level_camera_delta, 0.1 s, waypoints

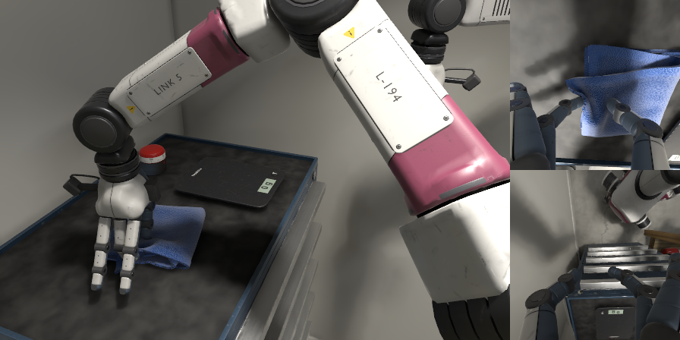R 308 312 709, 0 100 0, -32 0 -95, 40, tips 0 -30 145, 23 102 129, 0 28 146, -23 102 129. L -198 427 519, 2 100 9, 17 -9 98, 34, tips 0 27 145, 23 -100 132, 0 -24 146, -23 -101 131. Camera 1425, 0 48 88, 100 0 0

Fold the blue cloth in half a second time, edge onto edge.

R500500500500500500501t500500500i500500500m500501500r500500500 L500500500499500500493t500497499i500498498m500504499r500499499
